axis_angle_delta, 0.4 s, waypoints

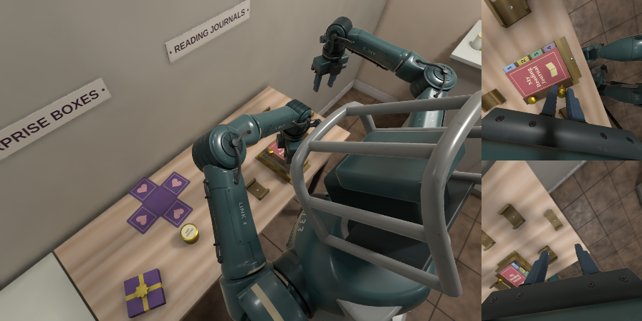R 478 -430 178, 0 -2 -100, -24 -97 2, 51. L 354 -155 95, -1 -1 -100, -87 50 0, 17. Base. Camera 33 274 822, 46 -34 -82, -60 -80 -1

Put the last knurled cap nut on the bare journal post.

right position: 0.0 0.0 0.0
left position: 0.0 0.0 -2.0; rotation: 0.22 -0.30 -0.93 0.5; gripper: 0.9
base: 0.0 0.0 0.0
